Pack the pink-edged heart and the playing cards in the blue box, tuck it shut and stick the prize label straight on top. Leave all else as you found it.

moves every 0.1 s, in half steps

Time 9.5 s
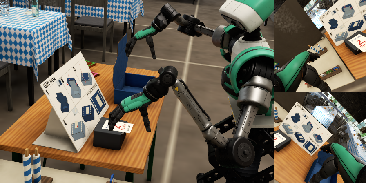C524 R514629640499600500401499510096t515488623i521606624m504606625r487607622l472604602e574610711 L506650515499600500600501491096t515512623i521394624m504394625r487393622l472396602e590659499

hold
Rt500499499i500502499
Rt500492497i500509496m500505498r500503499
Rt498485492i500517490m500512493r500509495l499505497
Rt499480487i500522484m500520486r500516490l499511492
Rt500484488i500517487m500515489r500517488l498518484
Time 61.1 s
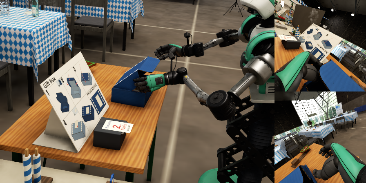C524 R541657733416551483471485594056t515511624i521582625m504583625r487583621l473585609e642641783 L512671664423540550558511580000t518465625i524449626m505452623r488450620l473451609e596658583

R472440449518468468500
R467448437519464464500e441466486
R464460434520462462500e434466477
R462470432520462462500e430468468
R462482432522462463500e430472462
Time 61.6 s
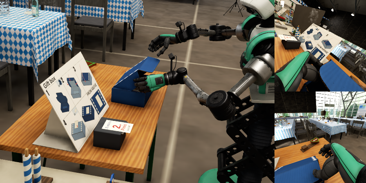C524 R534648718441576472442484580056t515511624i521582625m504583625r487583621l473585609e627633778 L512671664423540550558511580000t518465625i524449626m505452623r488450620l473451609e596658583

R462488432522462463500e429470453
R464494432522464463500e431472447
R463496430519464464500e431468439
R463500430519462464500
R461502429521462465500
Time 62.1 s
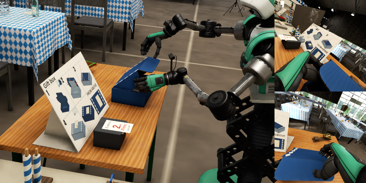C524 R525647699483596476414497551056t515511624i521582625m504583625r487583621l473585609e609626764 L512671664423540550558511580000t518465625i524449626m505452623r488450620l473451609e596658583

R463506430522464463500
R463508430521464465500
R468508436518468468500e456460405
R471508445515472473500e467460410
R478504462512480481500e478470428
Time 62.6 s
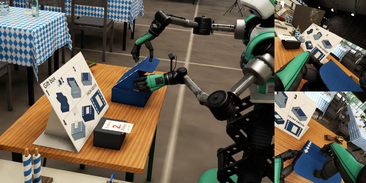C524 R519649684514599490405516528056t515511624i521582625m504583625r487583621l473585609e596616740 L512671664423540550558511580000t518465625i524450626m505452623r488450620l473451609e596658583

R486504477508486488500e488484450
R493502489
hold
hold
hold
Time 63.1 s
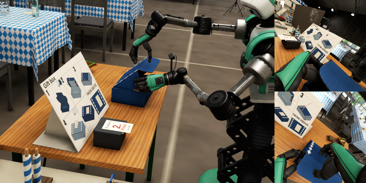C524 R517649681520598495405521522056t515511624i521582625m504583625r487583621l473585609e595614733 L512671664423541550558511580000t518465625i524450626m505452623r488450620l473451609e596658583

R502504501 L500504500t501492498i497508497
R502508501 L501502498t499500500i500499500
R504512499500502500500 L503502499498500499500t500501500m500499500r500499500l500499500
R507514498 Lt500501500i501498501m500498500r500498500l500498500
R509518497500502500500 L503500499t500501499i501497501m500497500r500497500l500497500
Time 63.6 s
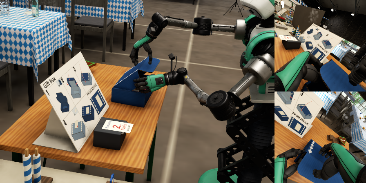C524 R518652681520598495405521523056t515511624i521582625m504583625r487583621l473585609e595615734 L512671663423541550558512580003t519467625i524449626m505451623r488449620l473451609e596658583

R509518499500502500500 L503498499t500502499i501496501m500496500r500496500l500496500
R507514498 L508496496t498508499i499488499m500489501r500491500l500490500
R505510497501502498500m500499500 L511492491500502500500t497512500i499482499m500484502r500488501l500484500
L519488481497508497500t497509500i498488498m500486501r500490501l500483500
L521484473494516494500t498503500i498492499m500491501r499490501l500489500
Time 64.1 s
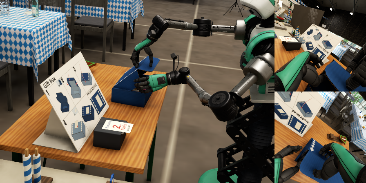C524 R519655680520598495405521525056t515511624i521582625m504583625r487583621l473585609e595617734 L515670661426543552561512578030t516478624i523433625m505433625r488436621l473432610e598657579

L519484466488528490500t499498500i498498500l500494500
L516484463485538487500
L505486464482546484500
Rm500499501 L495492467481552481500i499500500e516416428
L483496474481554481500
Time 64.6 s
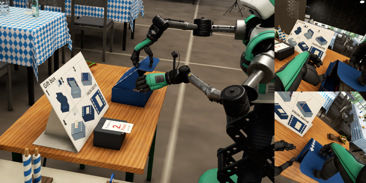C524 R519655680520598495405521525056t515511624i521582625m504583625r487583621l473585609e595617734 L518668653455560566587512548030t515476624i521431625m505431625r487430622l473428610e602642561

L476502482481554481500
L465508500481554481500
L455514516481554481500
Rm500499500 L450520535481552481500
L448526545482548484500
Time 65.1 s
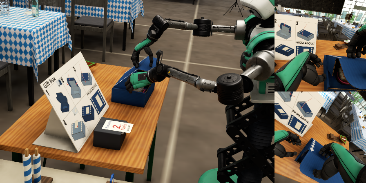C524 R519655680520598495405521525056t515511624i521582625m504582626r487583621l473585609e595617734 L511672655493574567600502508030t515476624i521431625m505431625r487430622l473428610e596630561

L460532548487538488500
L472538544490526493500
L486540531493514496500
L495534522496506499500
L501526511
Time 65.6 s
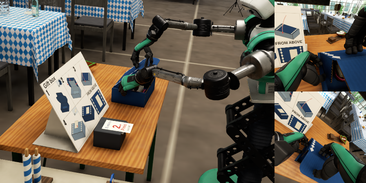C524 R519655680520598495405521525056t515511624i521582625m504582626r487583621l473585609e595617734 L505681664512579560599495487030t516476624i521431625m505431625r487430622l473428610e586632574

L502516507
Rm500500499 Lt498500500m499500500
Rm500499499 L503514505
Lt497500500i501499500
hold
Lt496500500
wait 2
Lt495500500
hold
R499502504m500498500 Lt494500501i500499501
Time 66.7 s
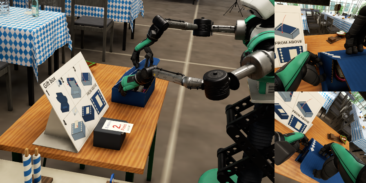C524 R519655680520598495405521525056t515511624i521582625m504583625r487583621l473585609e595617734 L505681664512579560599495487030t517476624i521431625m504431625r487430622l473428610e586633575

hold
Lt494500500
R499502502499500502500t500505500i500495500m500500501r500495500l500494500 Lt494500500
R500504500502500507500 Lt493501500
R502506501504500514500t500501500i500499500r500495500 Li500498500
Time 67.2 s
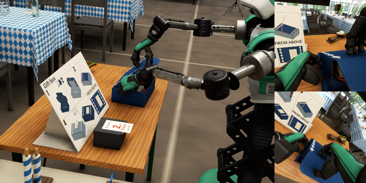C524 R519655680518598495405519525051t515515624i521579625m504583626r487579621l473580609e595617735 L505681664512579560599495487029t516475625i521431626m504431625r487430622l473428610e586633575

R504508501504500520500t500505500i500498500m500498500
R506510502506500527500m500498499 Lt493501499
R508514500509500532500t500507500i500496500m500496499r500497500l500498500
R508516500510500536500t500506499m500496499r500497500l500497500e511508533 Li501499500
R508518500509500538500t500506499i500495500r500496500l500496500
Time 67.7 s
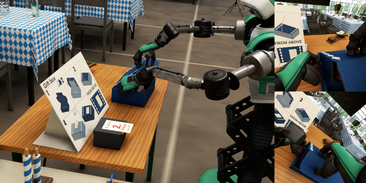C524 R520657680493600502403493525044t515519624i521578625m504579625r487575622l473577609e598620743 L505681664512579560599495487030t516475624i521430626m504431625r487430622l473428610e586633575

R508516502509500538500t500505499m500497500r500497500
R508520500509500538500t500505499i500495499m500497500r500497500l500497500 Lt493501500
R506522502511502539500r500499500
R501524503512502537500t500505500i499496500m500498500r500499500l500498500 Li501500500
R497528503509500532500r500499500 Lt492501500
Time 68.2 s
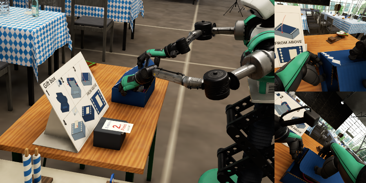C524 R521661680460591511412459523038t516522624i521574625m504575625r487573622l473573609e600624747 L505681664512579560599495487030t516475624i521430626m504431625r487430622l473428610e586632575

R490532505505500525500t500503500l500498500e502514501 Li501501500
R483536507504500514500t500502500i500498500m500499500 Lt492502500e497498501
R476536509l500498500
R479540508501500503500t499501500i500499500
R487544507502502507500 Li500501500
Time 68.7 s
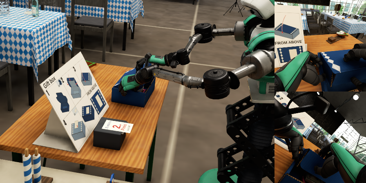C524 R519668681450585513417448521037t516521624i521573625m504574625r487572622l473571609e600628746 L505681664512579560599495487030t516475624i521430626m504431625r487430622l473428610e586632575

R494546505504502514500t500501500
R499542504506502521500i501500500 Lt492503500
R501536503506500523500t500502500
R501528503505500518500 Lt491503500
R499518502503500511500i500499500
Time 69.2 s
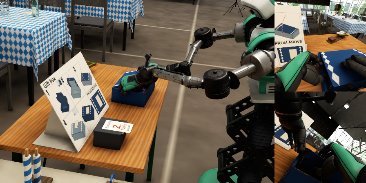C524 R519676681437576516426435519040t515519624i522574626m504574625r487572622l473571609e601634744 L505681664512579560599495487030t516475624i521431625m504431625r487430622l473428610e586632575

R497512503 Li501501499
hold
hold
Lm501500500
R495504503499500496500t500501500i500499500 Li501500500
R495502503499500491500t499500500i500499500
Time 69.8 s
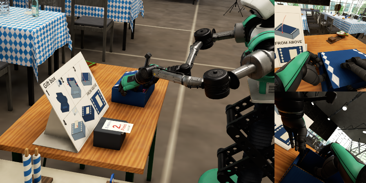C524 R520676681436575517428434519040t515519624i521574626m504574625r487572622l473571609e601635744 L505681664512579560599495487030t515475624i521431625m504431625r487430622l473428610e586632575

R497500503495502482500t500499500i500501500m500501500r500501500l500501500e496486505 L501512503
R501498504492502472500t500499500i500502500m500502500r500502500l500502500 L502504501t491503499i500500501m500499500
R503498503491500462500t500499500i500503500m500503500r500503500l500503500 L500492494499502504500
R506498502489500455500t500500499i500502500m500502500r500503500l500504500 L495478482497502510500
R510504501489500455500t500495500i500508500m500508500r500509500l500513500 L489468469496504520500t500501500
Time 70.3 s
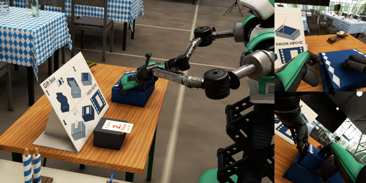C524 R521676681457590511413456523051t515513625i522579626m504579625r487576622l473574609e601631746 L504679662510580559599497487032t507478624i521431626m504430625r487430622l473428610e586631573

R513514500490500459500t500494499i499509499m500509500r500510500l500513501e498488499 L482466457493504529500t506498501m500501500
R511524497492500466500t500495500i499508499m500508500l500508500 L476474449491506541500t507498501
R509528499494500477500i499505499m500505500l500503500 L472482443489508549500
R507532498496500486500i500499500l500502500 L471490439487508555500
R503526499498500493500m500501501 L469490438487508557500
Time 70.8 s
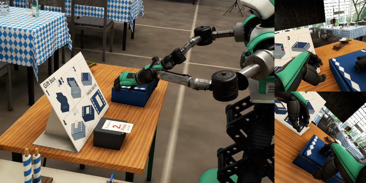C524 R525682680481598505405480525066t515508624i521589625m504590624r487586622l473588609e601631746 L497673649483584552593531480030t514476625i521431626m504431625r487430622l473428610e592629565

R500520500m500499501 L471490439487508557500t501500500
R500512500i500498500l500501500 L470492436487508557500
R500510500m500498501l499502499 L470492436487508557500
R500510500499500497500m500497501 L469496438487508557500
L468496440488508553500
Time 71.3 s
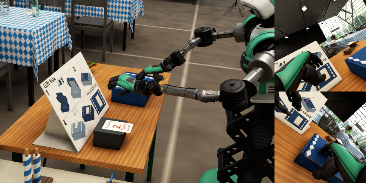C524 R525684680481598505405481525065t515508624i521586625m504590625r487586622l473588610e601632745 L489670633447572545565568467030t515476625i521431626m504431625r487430622l473428610e600637560

Ri500499501m500496501l499502499 L471498445490506547500
Rm500495501 L476498457493504537500
Rm500495501l500502499 L484502472494504525500
R502510501i501499500m500494501 L488500484497502516500
hold
